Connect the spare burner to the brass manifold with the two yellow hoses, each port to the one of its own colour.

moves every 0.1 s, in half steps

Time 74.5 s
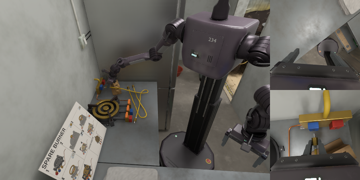C538 R421715533455589504508499600020e528634528 L594654334500600500435500576110e663560338

R485496500
R487498502
R485498502
R479498502
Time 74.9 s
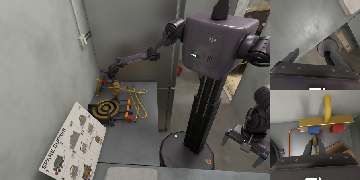C538 R418715533456589504508499600020e524633526 L594654334500600500435500576110e663560338

R470496502
R462498504
R459498505
R459496505
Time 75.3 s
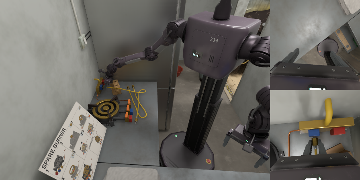C538 R416715533458591504508499600020e518631524 L595655333500600500435499576110e662560338

hold
hold
hold
hold
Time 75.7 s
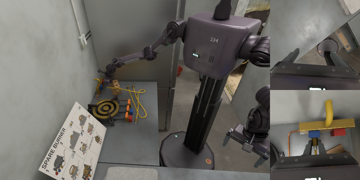C538 R415715533459591504508499600020e516631523 L595654334500600500435500576110e662559338

hold
R477496502
R485496502
R494496500
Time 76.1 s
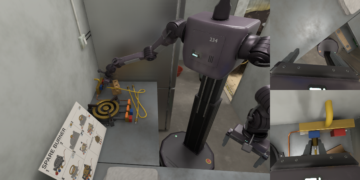C538 R414715533458591504508499600020e517631524 L594655334500600500435500576110e662560338

R500494500498502508510
R502494501498500506507
hold
hold
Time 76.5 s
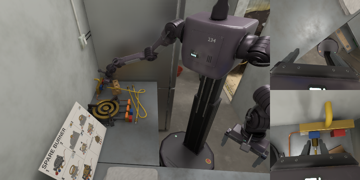C538 R414714534456590504508500600030e520632525 L593654334500600500435500576110e662560338

R506500500
R515500498
R526498497
R530498498
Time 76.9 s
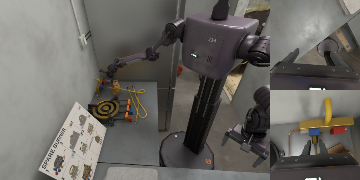C538 R417715533456590504508500600027e523633526 L593654334500600500435500576110e663560338

R525498499
R517498499
hold
hold
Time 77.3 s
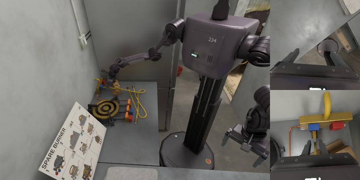C538 R421714533455589504508500600027e527634527 L594654334500600500435500576110e663560338

R502500501500500500473
hold
hold
hold
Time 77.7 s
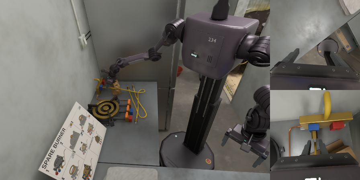C538 R421715533456589504508500600027e527634527 L594654334500600500435500576110e663560338

hold
hold
R500498500
R489498501
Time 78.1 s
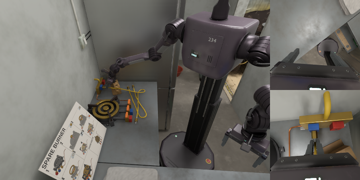C538 R421715533456590504508500600010e527634527 L594654334500600500435500576110e663560338

R479498502
R465498505
R455498506
R453498505
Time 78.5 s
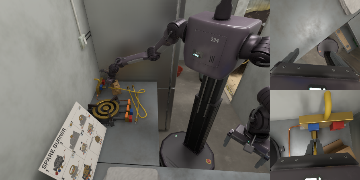C538 R420714533459591504508499600011e522633526 L595655333499600500435499576110e662560338

R457500506500502508500
hold
hold
hold
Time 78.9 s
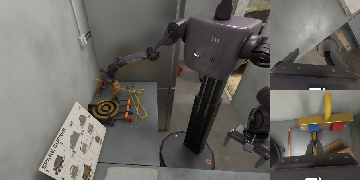C538 R420714533459591504508499600010e521632525 L595655334500600500435500576110e662559338

R472502503
R485502502
R496502501
R504502499
